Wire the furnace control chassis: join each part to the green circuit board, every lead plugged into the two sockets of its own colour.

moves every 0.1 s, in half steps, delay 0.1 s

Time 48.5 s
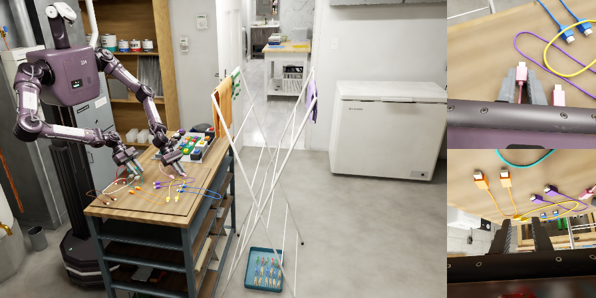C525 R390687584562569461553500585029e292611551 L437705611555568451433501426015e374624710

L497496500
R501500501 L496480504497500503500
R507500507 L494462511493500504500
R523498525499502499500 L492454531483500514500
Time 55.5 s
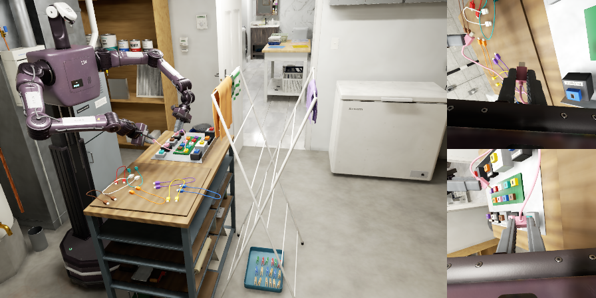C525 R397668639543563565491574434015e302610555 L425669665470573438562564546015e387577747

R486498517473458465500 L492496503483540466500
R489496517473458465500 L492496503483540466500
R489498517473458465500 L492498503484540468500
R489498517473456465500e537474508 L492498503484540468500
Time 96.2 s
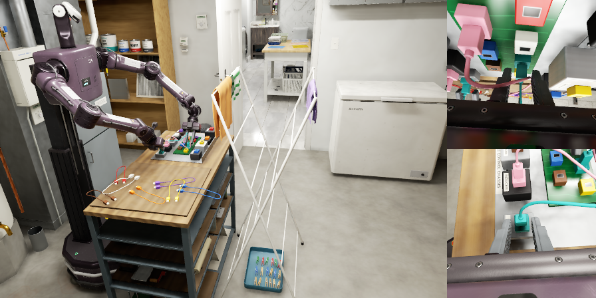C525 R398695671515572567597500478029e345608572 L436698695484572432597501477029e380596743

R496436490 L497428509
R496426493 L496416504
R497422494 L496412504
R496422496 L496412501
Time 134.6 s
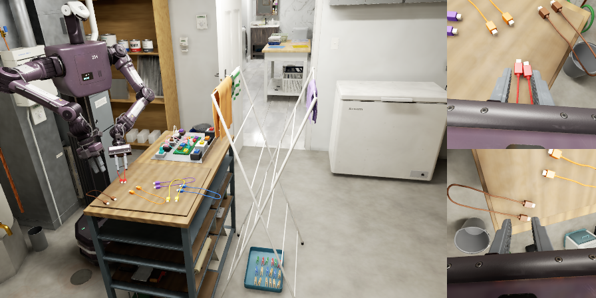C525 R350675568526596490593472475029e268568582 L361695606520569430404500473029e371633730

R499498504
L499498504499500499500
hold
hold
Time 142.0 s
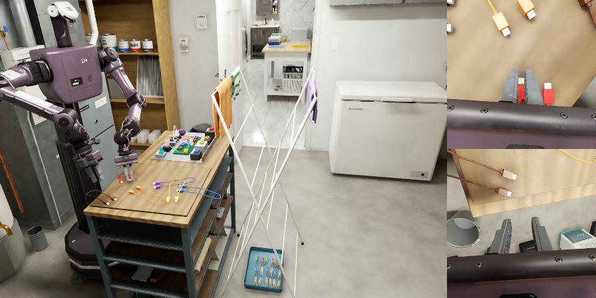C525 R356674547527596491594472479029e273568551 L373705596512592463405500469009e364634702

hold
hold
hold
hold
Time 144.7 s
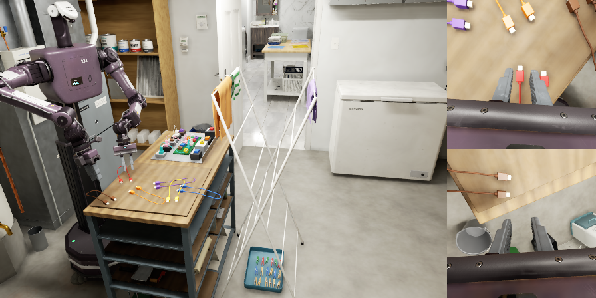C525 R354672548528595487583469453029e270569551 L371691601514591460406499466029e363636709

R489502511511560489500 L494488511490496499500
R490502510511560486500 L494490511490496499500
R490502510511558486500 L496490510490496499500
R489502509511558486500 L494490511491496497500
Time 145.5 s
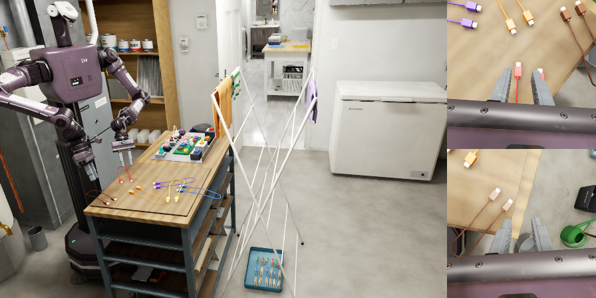C525 R350674551531592476501475403029e263575551 L369687605520583448408498460029e367634722

R490504510511558483500 L496494510490498496500
R490506513511558483500 L496494510490498496500
R492506511513558481500 L499496510491498497500
R492506511513556479500 L497496509491498497500
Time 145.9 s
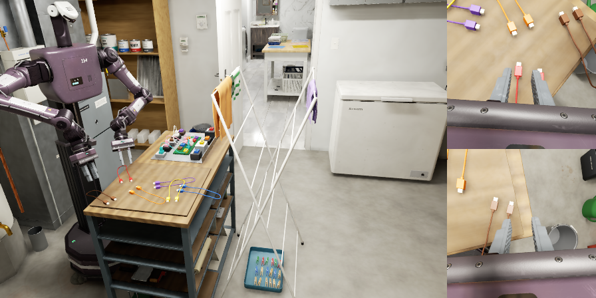C525 R348676553531590471456487411029e262578551 L368686607523579443409497459029e369632727

R490506510513556479500 L499498510491498494500
R489508511511558480500e507512501 L497500509491500494500
R492508514513558479500e508510500 L500502508491500494500e516490507
R493508513513556479500 L500504508491500494500
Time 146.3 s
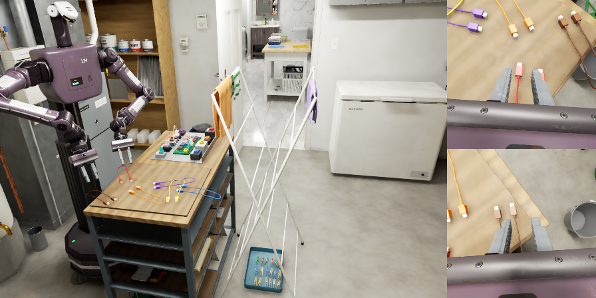C525 R346678555532588466422504438029e261581551 L368687608527574438409499459029e372631730

R493510510513556479500 L500506508491498494500
R493514513511554477500 L499516507493498496500
R493514513511548477500 L500522506493500496500
R493514510508536483500 L500530506493500496500
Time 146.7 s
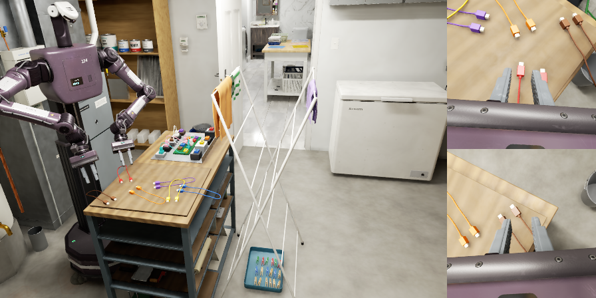C525 R344681557532587462406523474029e261585552 L368690609530570435409499458029e373630730

R497514506504524490500 L500534506
R499508504501512496500 L499522504499500499500
R499502504501502499500
hold
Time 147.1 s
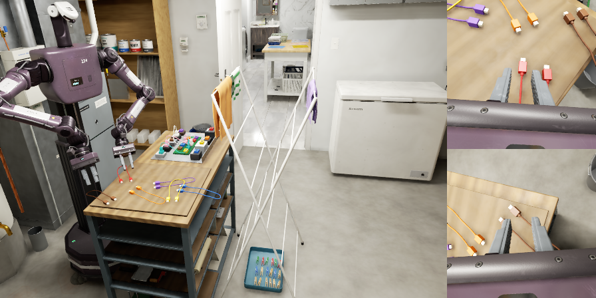C525 R344683558531586460405528486029e261586552 L368695610531568433409500458029e372631730

R499498501
L500502500
L504516490500502500500
L507528479
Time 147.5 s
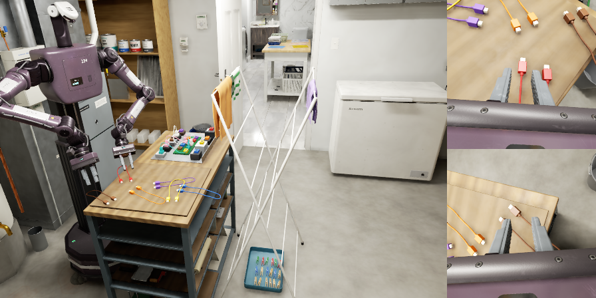C525 R344683558532586461405528486029e261586552 L368696609531568433409500458029e372631730

L508534474500502500500
L507536476e494506466
L505530483
L504520490500500500471
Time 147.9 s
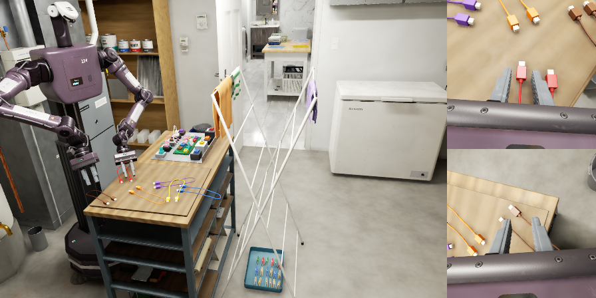C525 R344683557532586461405528485029e261586552 L370704603530568433409500459029e370633722

L503510497
hold
hold
hold
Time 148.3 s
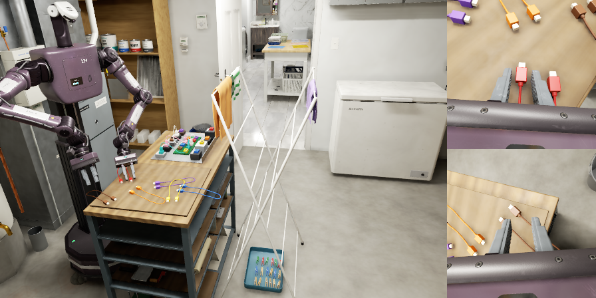C525 R344683558532586461405528485029e261586552 L371706602530568433409500459021e369633721

hold
R500498503500502500500 L500494503
R500498508500506497500 L500482506500502503500
R502498513503514494500 L501468507499502504500
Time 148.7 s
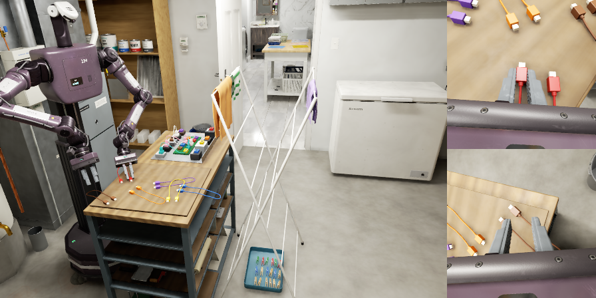C525 R344683558531586460405529487029e261586552 L371704603529569433408500460015e370633722

R503500523507526487500 L504464513499504507500
R505500530510536482500 L506470517497504509500
R505502532513542479500e517516503 L509476517496504510500
R506500531511542477500 L506484517497506511500
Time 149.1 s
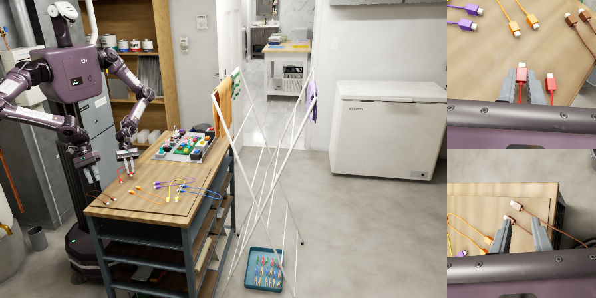C525 R345684563532585459409540514029e264590553 L372698605523569431408493462015e372630728

R506500531510542479500 L507488515499506510500
R506500534510542479500 L507490515499506510500
R506500531511542477500 L506492517497504511500
R506502531510542476500 L506492517496504510500
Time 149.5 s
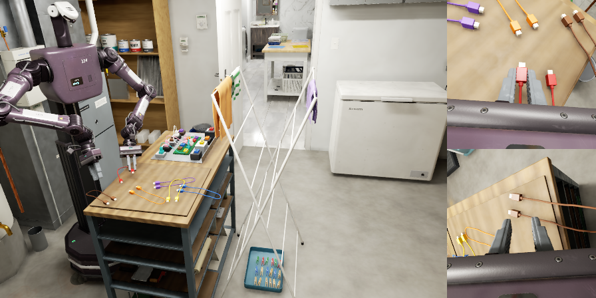C525 R346684569532584456424550541029e266594554 L373696608516569430407486466015e374629731

R506502531510542476500 L504492516497506509500
R506500534510540476500 L506494517499506510500
R506500531510540476500 L506496517497504511500
R506502531510540476500 L507496515496504510500
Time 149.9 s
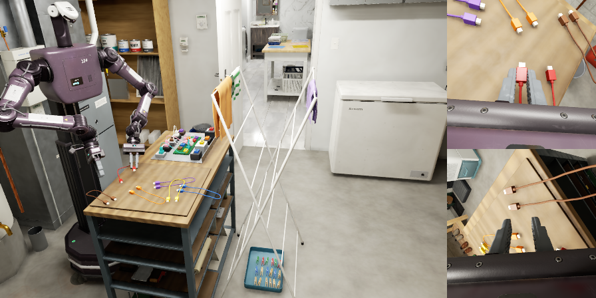C525 R347685576533582453451558565029e268602557 L375695611508569428407478470015e375626735

R507502532511540474500e512540523 L506496514497504509500
R506502531511540474500 L506496514497504509500
R506502531510540473500 L506496514497504509500
R506502531510540473500 L506498514497504509500
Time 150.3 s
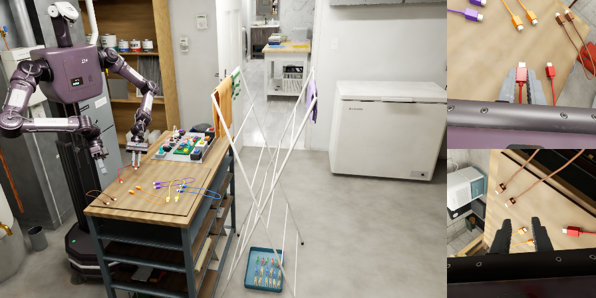C525 R349685582533580449484557580029e269611562 L376694614501567426408471473015e376625739

R507500532510540473500 L503498514497506509500
R507502532510538473500 L504498513497504509500
R507504532508538472500 L506498514497504509500
R507504530508538472500 L506498514497504509500
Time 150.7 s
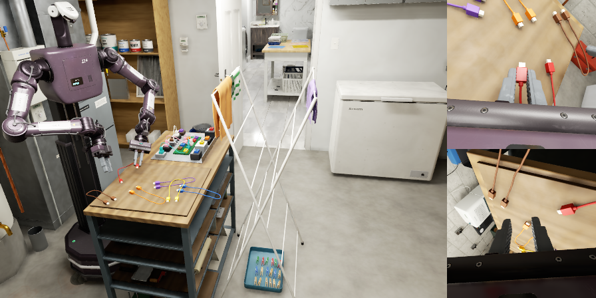C525 R351686589533577445521550584029e269619568 L377694617494565425409465477015e377623741

R507504530508538472500 L504498513497504509500
R507504530510536470500 L504498513497504509500
R507504530510536470500 L504500513499504507500
R507506530510536470500 L504498513499504507500
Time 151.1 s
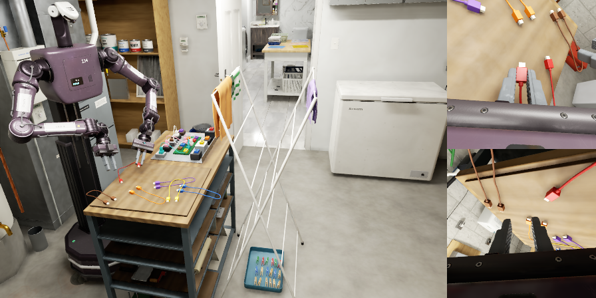C525 R353687596533574441558534574029e274621571 L379694620487563424411458481015e378621743

R506510531508536469500 L503498511497504509500
R507510530508536469500 L504500513497504509500
R507514530508534469500 L504500513497504509500
R507518527507530470500 L503498511499504507500
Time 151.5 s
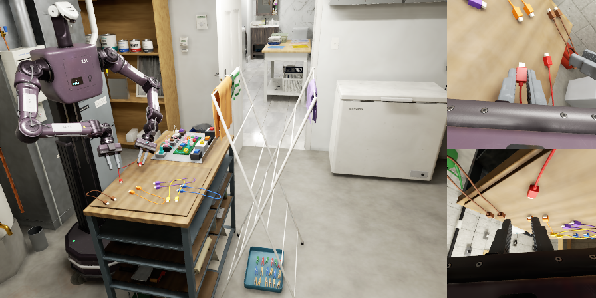C525 R354690602533571437580515559029e280622573 L380694623481561423413453484015e379620744

R503522520505522477500 L501498507499502504500
R502522513506514486500 L499500504
R499514507503508494500 L497500503499502501500
R499504501500502497500
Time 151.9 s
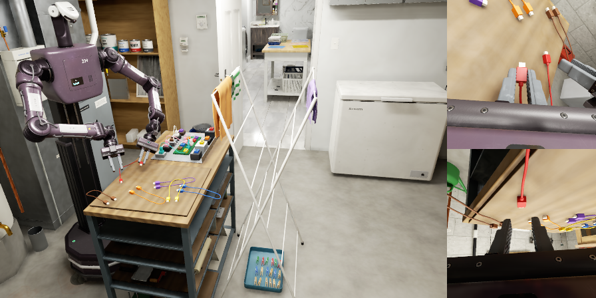C525 R356694606533568435589501546029e287623576 L381694624478559423415450486015e379620744

L497498500
hold
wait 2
L496498499
R496498499
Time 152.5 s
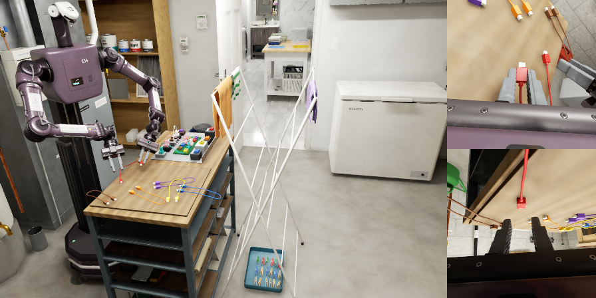C525 R356695606534568435589500546029e287623576 L381694624477559423415449486015e379620744

hold
R497500500
hold
hold
R504514493501508501500
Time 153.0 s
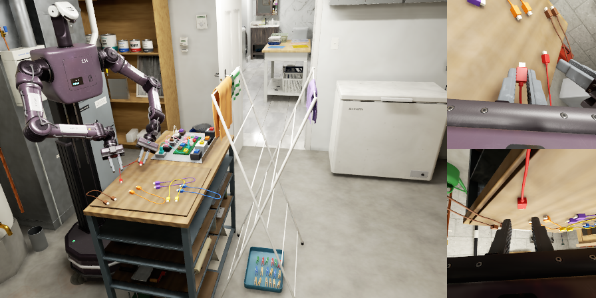C525 R355695606534568435589500546029e287623576 L380694624477559423415449486015e379620744

R510532484501516501500
R511540480500514500500
R510538479501508499500
R507530482
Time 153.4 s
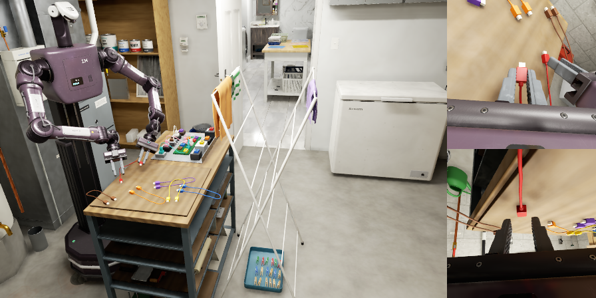C525 R358702603527568432593501538029e289625579 L380694624477559423415449486015e379620744

R503520486500500500471
R500508494
R499502499 L497500500
hold
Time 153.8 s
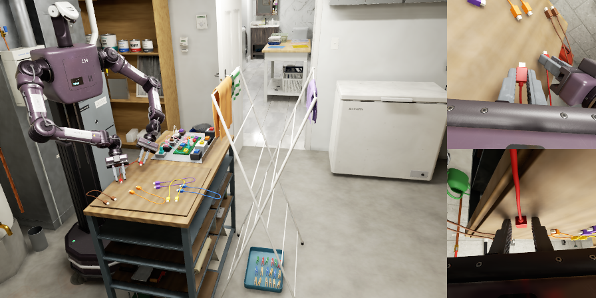C525 R359706600527569432593500537021e290625580 L380694624477559423415449486015e379620744

hold
hold
R497496500501500499500 L497496500
R497482500511498500500 L499484501503500500500e511488497
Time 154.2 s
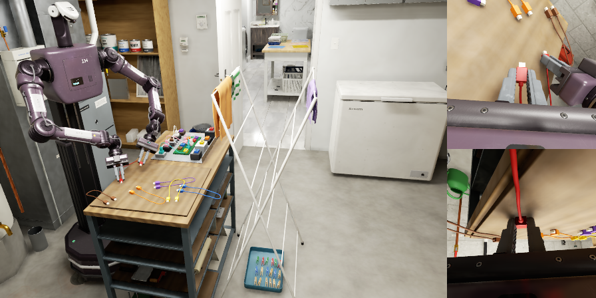C525 R359706600527569433593500537015e289625580 L380694624477559423415449486015e379620744

R500466500523494500500 L501472501504502499500
R501454499531486500500 L504458501507508496500
R506444500538478501500e411508485 L504452504508512491500
R511440497538466501500e409514501 L514450506508518486500
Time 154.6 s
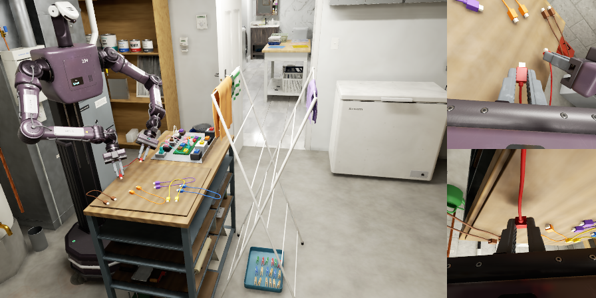C525 R360698600531580449590493544015e279625575 L381687624476563426413452488015e382616744

R516442496535454501500e425514508 L520454508508526483500
R520448494528448497500 L524460510507530479500
R520456494521446496500 L526466511504534476500
R521464498514442494500 L526472511503536475500
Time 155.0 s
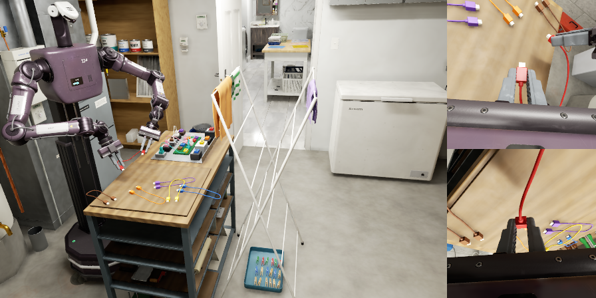C525 R364685600544589487565479572015e262624573 L387677627471571436406467506015e389608741

R523468503508440491500 L527476510500536475500
R523472503504440487500 L526480508498538476500
R520474503500440486500 L524482510497538475500
R520478503494440483500 L524482507494538475500
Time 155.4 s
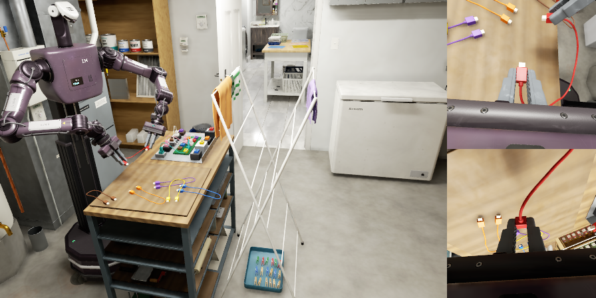C525 R368680600550586509530472591015e261619568 L392673628468576443406483530015e392603738

R520480503491442480500 L524486507493540476500
R520484503487444479500 L526488505493540476500
R521484504486444478500 L526488505491540477500
R520486505484446476500 L526488505488540477500
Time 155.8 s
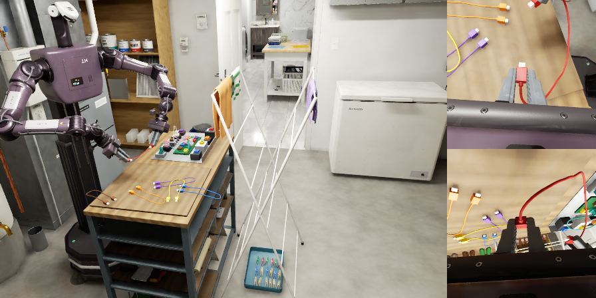C525 R373676600555579527484478596015e261615565 L398671629467579449418502557015e396599734

R518486504480448475500 L524490507488540477500
R518488504479448473500 L523492505488538477500
R517488505479450473500 L523492505488538477500
R518488507477450472500 L523492503486540478500
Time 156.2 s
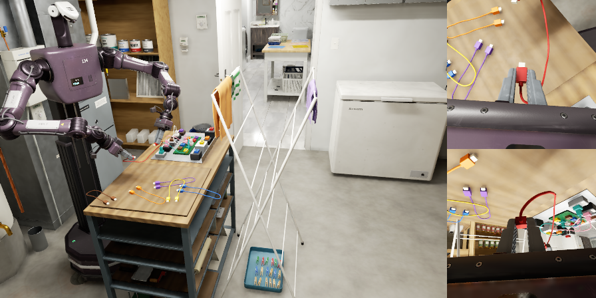C525 R378673601557572540441502581015e265613563 L405669631465581453444522580015e398593730

R518490507474450472500 L523492503484540479500
R517490505473452471500 L523494503486540478500
R516490507473454471500 L523494503486540478500
R517492505474454469500 L520494503484540479500
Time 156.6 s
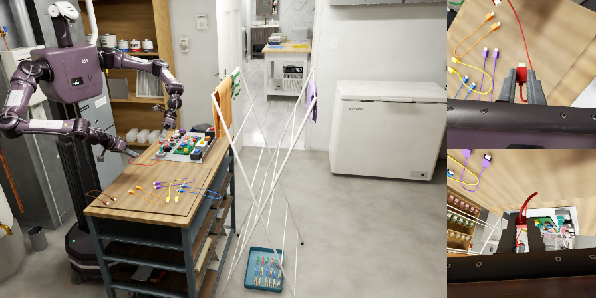C525 R383671603556568547420531551015e270611562 L410667631465582455476539589015e400590726

R517492505471454469500 L520496503484538479500e507478479
R517492508471456469500 L521496501483538480500
R517492508471456469500 L521494501481538479500
R516494507471456469500 L521494501481538479500
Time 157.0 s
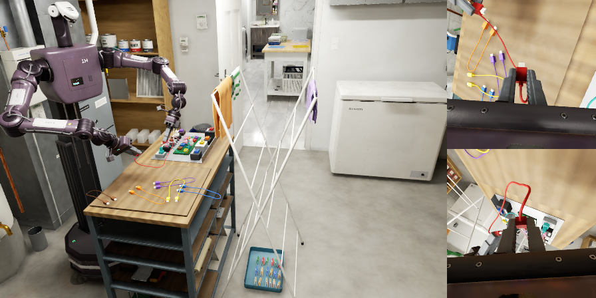C525 R387670604555565552419557514015e275609562 L415667631464582455509551585015e401585724

R514492508470456468500 L520496500481538479500
R516492507470456468500e532480495 L520496500481538479500
R516492507470456468500 L518496501483538478500
R516494507470458468500 L520496500480538478500
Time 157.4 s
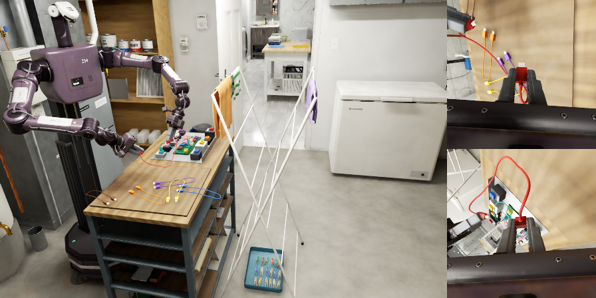C525 R390669605553564556435573479015e279606561 L420666631464581454537558573015e401583721

R514494508470458468500 L517498500480538478500
R514494508470456468500 L518496498480536478500
R514494508470456468500 L518496498481536479500
R514494508470458468500 L518496498480536478500
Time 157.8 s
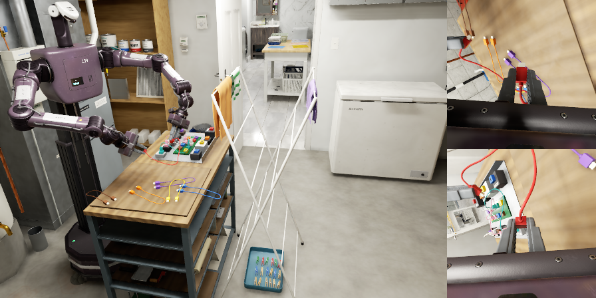C525 R394668607550564559467577445015e285602561 L424666631465581452565558549015e402581719

R514496508470458468500 L517496497480536478500
R513496510470456468500 L516498498480536478500
R514494508470456468500 L517498500479536476500
R514494508470456468500 L516498498479534476500
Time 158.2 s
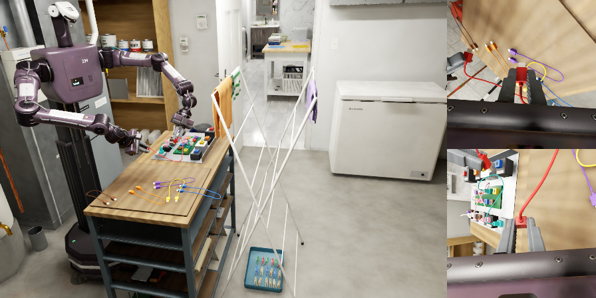C525 R398667609546565561507565425015e292598561 L429666630465579450584550520015e402579716

R513494510471456469500 L517498497479534476500
R513496510471456469500 L517496497479534476500
R513496510471454469500 L516496496479534476500
R511496508471454469500 L516498496477534475500
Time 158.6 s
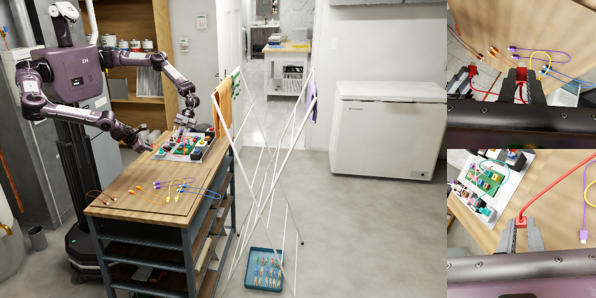C525 R401667611541568561547542422015e299593562 L433666629466577447593534489015e402578715

R511494508473454471500 L514498497477532475500
R510496510474456472500 L514498497479530476500
R510496510476458473500 L513498496480528475500
R509496508481464479500 L508498497483524480500
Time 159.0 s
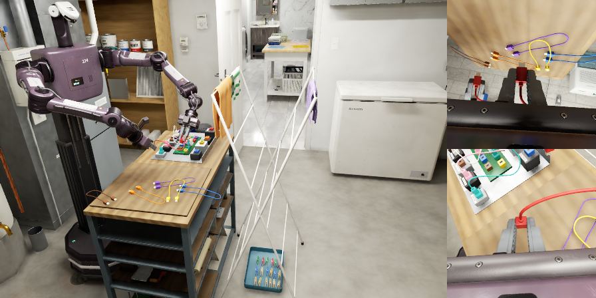C525 R405666613535571561580510441015e308586566 L438666628467574442591509459015e402577714

R504496504486474486500 L506498497489516486500
R500496503491486492500 L501498499494508492500
hold
L494496500500500500500
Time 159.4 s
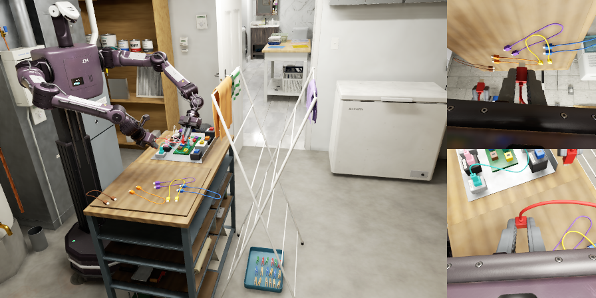C525 R406665613533573560588500452015e311583568 L439666628468573440588500452015e402578713

L494498500
hold
hold
hold
hold
